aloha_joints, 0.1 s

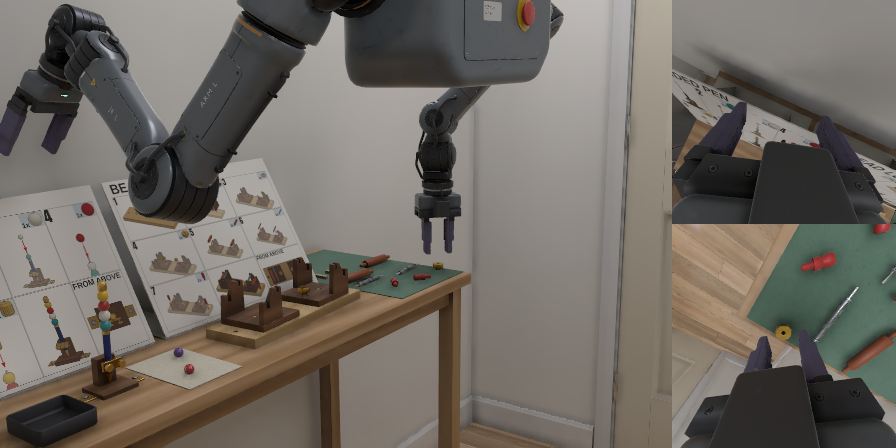R joints 71 78 -118 96 -45 -8 -29, 316 -507 51, 0 0 -100, 70 71 0, 38. L joints 29 13 -11 104 6 -104 16, 614 291 344, 48 21 -85, 26 -96 -8, 94. Torso joints 626. Base. Camera -584 1007 464, 61 -77 -20, -79 -61 -2
[0.509, 0.234, -0.187, 1.821, 0.100, -1.814, 0.281, 1.00, 1.242, 1.358, -2.051, 1.682, -0.781, -0.146, -0.511, 0.40, 0.626, 0.000, 0.000, 0.000]

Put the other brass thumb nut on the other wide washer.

[0.508, 0.234, -0.187, 1.821, 0.100, -1.813, 0.281, 1.00, 1.218, 1.323, -2.085, 1.639, -0.713, -0.132, -0.522, 0.40, 0.626, 0.000, 0.000, 0.000]
